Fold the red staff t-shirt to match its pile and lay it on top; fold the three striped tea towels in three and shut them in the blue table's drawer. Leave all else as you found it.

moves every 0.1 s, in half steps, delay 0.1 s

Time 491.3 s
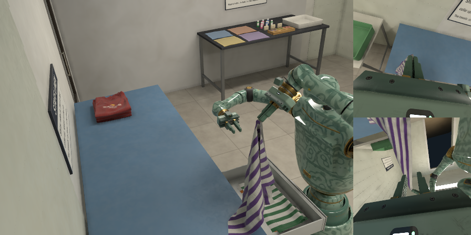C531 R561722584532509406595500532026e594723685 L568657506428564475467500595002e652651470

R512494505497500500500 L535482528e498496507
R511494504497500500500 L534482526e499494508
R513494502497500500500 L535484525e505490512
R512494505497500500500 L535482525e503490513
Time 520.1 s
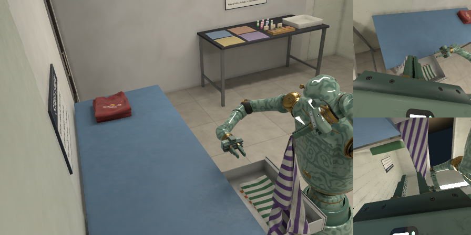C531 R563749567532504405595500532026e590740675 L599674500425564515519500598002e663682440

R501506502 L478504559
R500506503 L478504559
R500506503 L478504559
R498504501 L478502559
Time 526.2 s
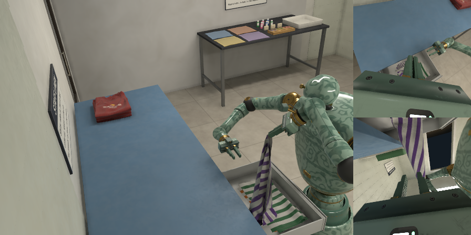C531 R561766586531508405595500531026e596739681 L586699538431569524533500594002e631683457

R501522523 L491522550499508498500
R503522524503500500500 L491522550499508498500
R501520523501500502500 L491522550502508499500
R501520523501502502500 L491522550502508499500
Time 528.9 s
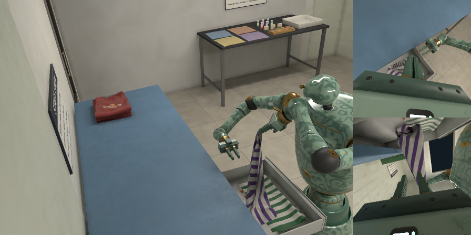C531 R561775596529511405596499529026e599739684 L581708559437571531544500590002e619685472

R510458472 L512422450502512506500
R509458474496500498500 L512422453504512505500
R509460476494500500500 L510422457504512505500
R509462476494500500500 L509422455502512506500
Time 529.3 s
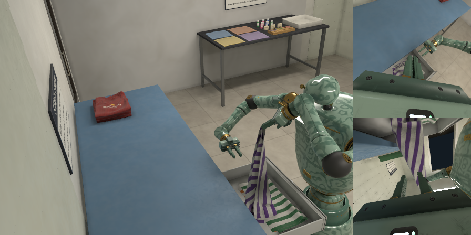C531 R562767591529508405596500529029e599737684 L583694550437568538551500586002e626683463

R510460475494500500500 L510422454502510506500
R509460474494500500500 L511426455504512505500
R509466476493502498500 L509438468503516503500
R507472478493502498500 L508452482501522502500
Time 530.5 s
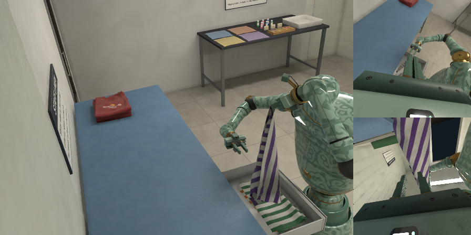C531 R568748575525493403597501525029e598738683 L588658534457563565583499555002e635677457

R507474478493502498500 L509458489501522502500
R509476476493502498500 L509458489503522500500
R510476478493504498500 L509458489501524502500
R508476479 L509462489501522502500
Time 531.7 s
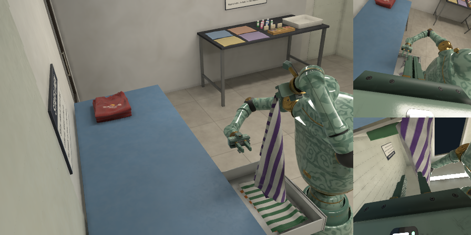C531 R570741569522486404597500522029e597740681 L591645531474562574595500532002e635671462

hold
hold
hold
hold
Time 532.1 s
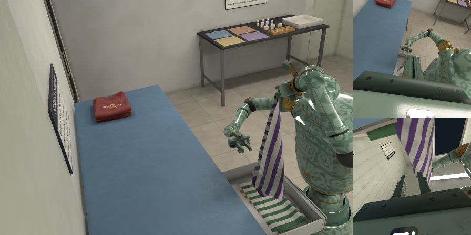C531 R570741569522486404597500522029e597740681 L591645531474562574595500533002e635671462

hold
hold
hold
hold
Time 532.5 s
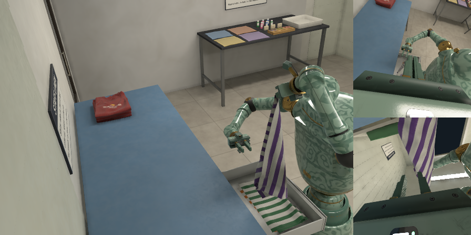C531 R570741569522486404597500522029e597740681 L591645531474562574595500533002e635671462

hold
hold
hold
hold
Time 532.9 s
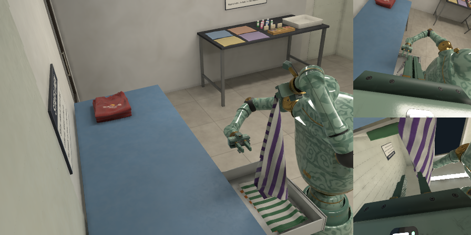C531 R570741569522486404597500522029e597740681 L591645531474562574595500533002e635671462

hold
hold
hold
hold
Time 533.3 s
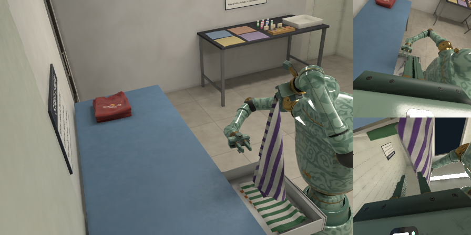C531 R570741569522486404597500522029e597740681 L591645531474562574595500533002e635671462

hold
hold
hold
hold
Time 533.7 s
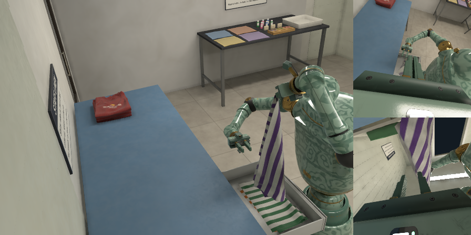C531 R570741569522486404597500522029e597740681 L591645531474562574595500533002e635671462

hold
hold
hold
hold
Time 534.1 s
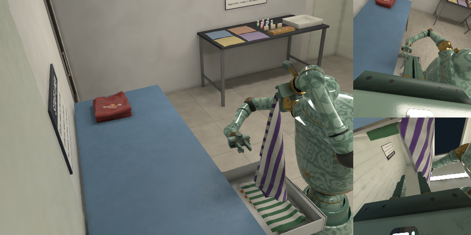C531 R570741569522486404597500522029e597740681 L591645531474562574595500533002e635671462

hold
hold
hold
hold
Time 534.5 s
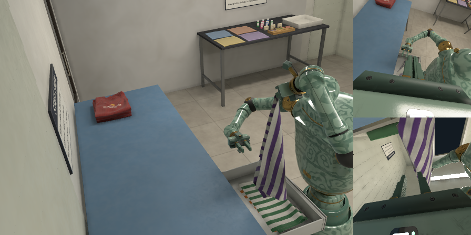C531 R570741569522486404597500522029e597740681 L591645531474562574595500533002e635671462

hold
hold
hold
hold
hold
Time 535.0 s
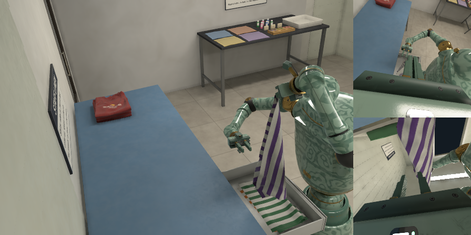C531 R570741569522486404597500522029e597740681 L591645531474562574595500533002e635671462

hold
hold
hold
hold
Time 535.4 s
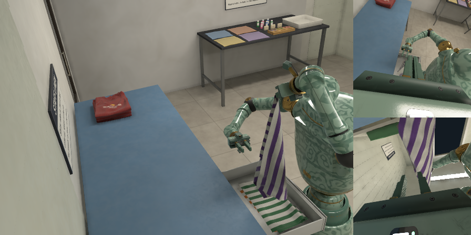C531 R570741569522486404597500522029e597740681 L591645531474562574595500533002e635671462

hold
hold
hold
hold
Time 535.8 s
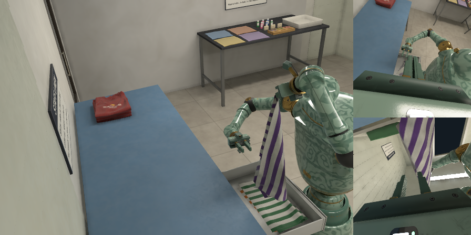C531 R570741569522486404597500522029e597740681 L591645531474562574595500533002e635671462

hold
hold
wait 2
R500486482504488502500
R498472462505478503500
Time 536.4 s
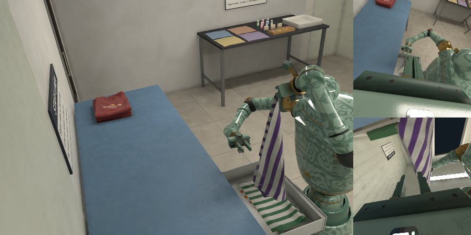C531 R570741569522486404597500522029e597740681 L591645531474562574595500533002e635671462

R496466453507474505500
R497466454508474503497
R499466456508474503500
R499466456508474503497
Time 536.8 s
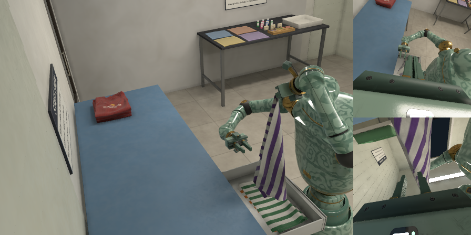C531 R569734559541491409591501541026e583739668 L591645531474562574595500533002e635671462

R499466456508474503500
R497466457507474505500
R498468459507474505500
R498470462507476505500
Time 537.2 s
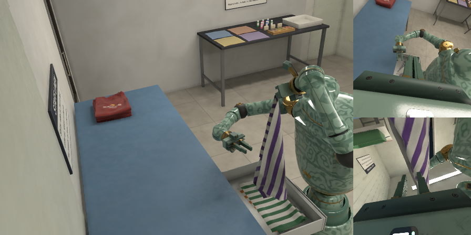C531 R568728551556497417583501556026e576736657 L591645531474562574595500533002e635671462

R499480474505484503500
hold
hold
hold
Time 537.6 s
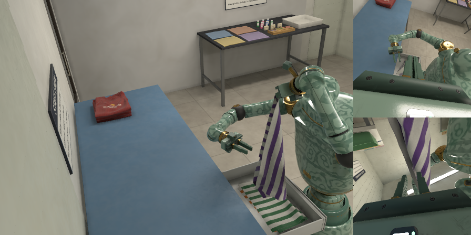C531 R568724545566501425575500566026e571732646 L591645531474562575595500533002e635671462

hold
R500498500
hold
hold
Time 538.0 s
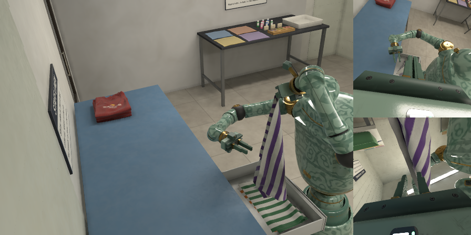C531 R568724545566501425575500566026e571732646 L591645531474562575595500533002e635671462

hold
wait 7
R511500491
R518500481
R523498477499500498500
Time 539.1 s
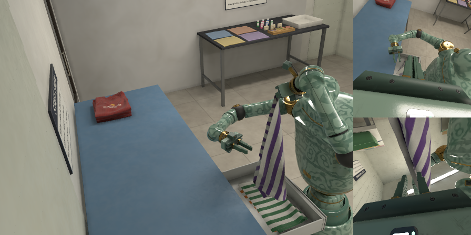C531 R568724545566501425575500566026e571732646 L591645531474562574595500533002e635671462

R523498477e499500493
R523498477
R521498479
R523500477
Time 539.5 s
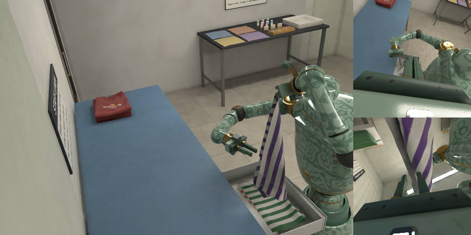C531 R573724540566500425575500566026e570732644 L591645531474562574595500533002e635671462

R521500479
R514500482
R507500486
R502500487
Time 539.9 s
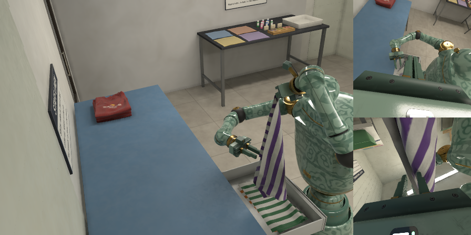C531 R576724536566500425575500566026e570733642 L591645531474562574595500533002e635671462

R502498487
R504498486
R504500486
R501500486
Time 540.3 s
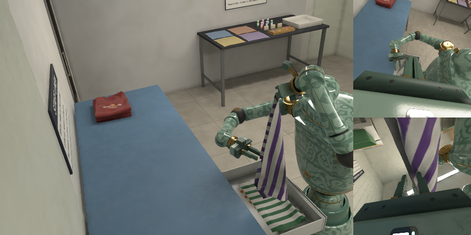C531 R577724532566500425575500566026e569734638 L591645531474562574595500533002e635671462

R502498487
R503498492
hold
hold
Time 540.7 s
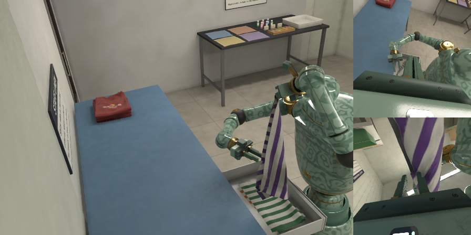C531 R577724530566500425575500566026e569734637 L591645531474562574595500533002e635671462

hold
hold
hold
hold
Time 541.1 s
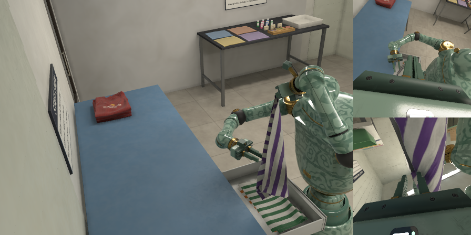C531 R577724530566500425575500566026e569734637 L591645531474562574595500533002e635671462

R500500503
hold
R501498502
hold
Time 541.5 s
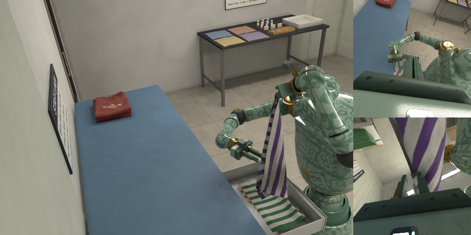C531 R577724530566500425575500566026e569734637 L591645531474562574595500533002e635671462

hold
hold
hold
hold
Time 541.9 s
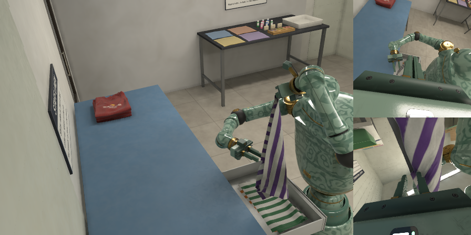C531 R577724530566500425575500566026e569734637 L591645531474562574595500533002e635671462

hold
hold
R497500508497498503500
R493500517494496502500
R492498521494494502500
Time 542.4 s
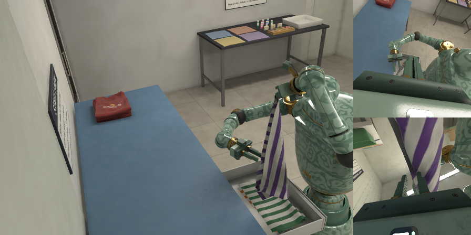C531 R576724531566499425575502566026e569734637 L591645531474562574595500533002e635671462

R494498521493492504500
R494498521493492504500
R493500519493494504500
R492498521493494504500
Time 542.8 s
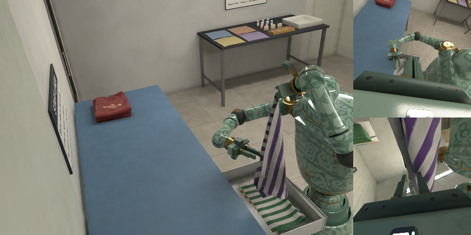C531 R574724536570497429571507570026e569734638 L591645531474562574595500533002e635671462

R493498519494494502500
R496498511497496503500
R501500504498498501500
hold
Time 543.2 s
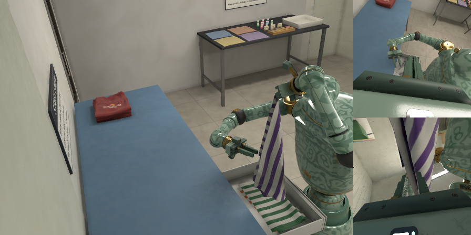C531 R573724539572496431569511572026e569734638 L591645531474562574595500533002e635671462

hold
hold
hold
hold
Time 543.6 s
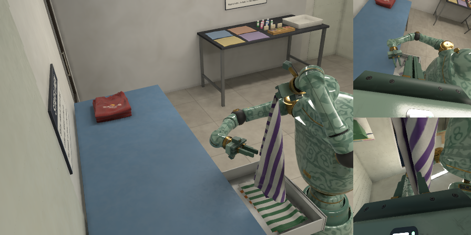C531 R573724539572496431569511572026e569734638 L591645531474562574595500533002e635671462

hold
hold
hold
hold
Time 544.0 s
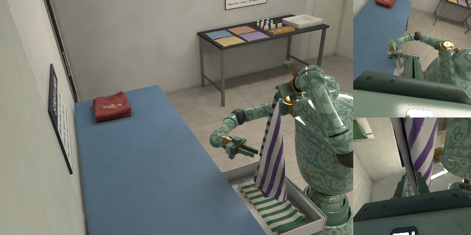C531 R573724539572496431569511572026e569734638 L591645531474562574595500533002e635671462

hold
hold
hold
hold
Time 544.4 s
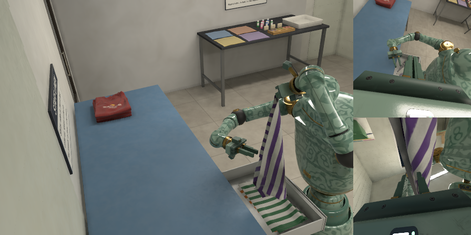C531 R573724539572496431569511572026e569734638 L591645531474562574595500533002e635671462

hold
hold
hold
hold
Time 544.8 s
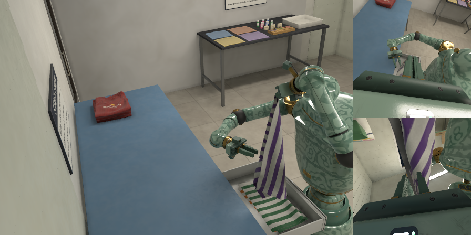C531 R573724539572496431569511572026e569734638 L591645531474562574595500533002e635671462

hold
hold
hold
hold
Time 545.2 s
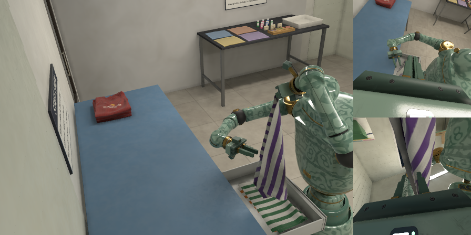C531 R573724539572496431569511572026e569734638 L591645531474562574595500533002e635671462

hold
hold
hold
hold
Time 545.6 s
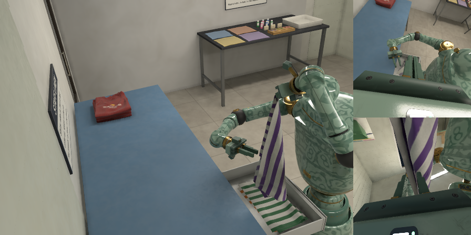C531 R573724539572496431569511572026e569734638 L591645531474562574595500533002e635671462

hold
hold
hold
R503498497
R508498493
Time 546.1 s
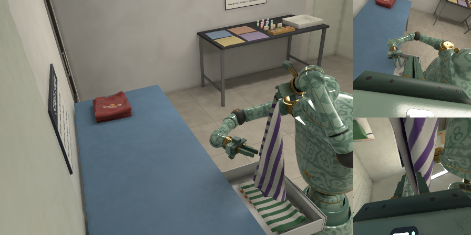C531 R573724539572496431569510572026e569734638 L591645531474562574595500533002e635671462

R509498492
R509498492
R509498492
R506498492
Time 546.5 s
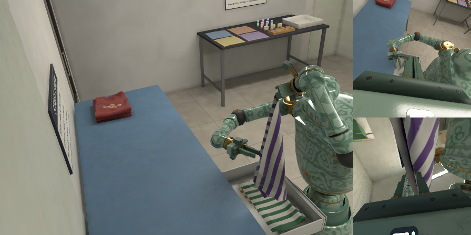C531 R575724537572496431569510572026e569735637 L591645531474562574595500533002e635671462

R503498492
R501498492
R499498490
R498498491
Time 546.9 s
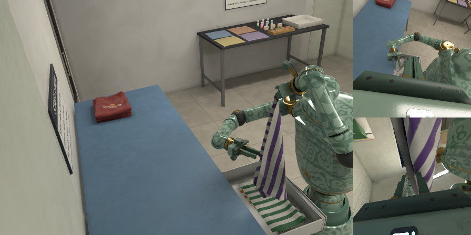C531 R575724535572496431569510572026e569735636 L591645531474562574595500533002e635671462

R498498491
R498498491
R499498490
R498498489
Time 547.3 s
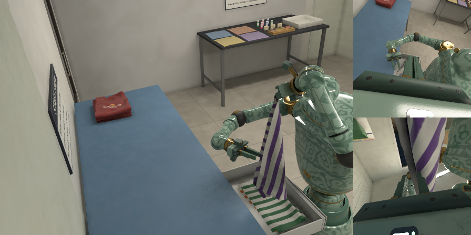C531 R574724533572496431569510572026e569735634 L591645531474562574595500533002e635671462

R498498489
R499498490
R500498494
hold
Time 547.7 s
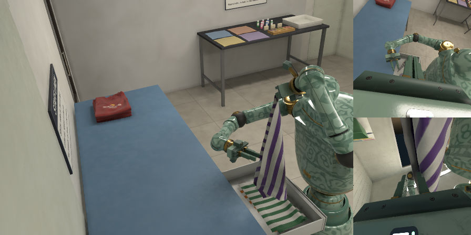C531 R574723531573496431569511572026e569734631 L591645531474562574595500533002e635671462

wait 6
R503498500
R504490502
R505482503
R507478505
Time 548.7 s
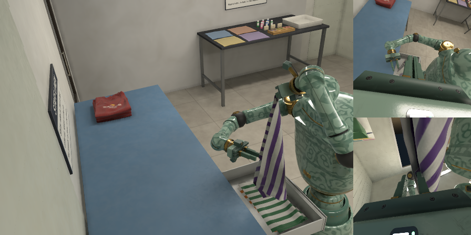C531 R574722531572496431569510572026e568734631 L591645531474562574595500533002e635671462

R510480505e497486508
R508480503
R508482503
R506492500
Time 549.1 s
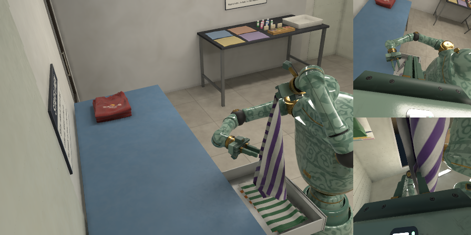C531 R576718532572496431569510572026e568732633 L591645531474562574595500533002e635671462

R504506499
R503514497
R505514496
R505514496
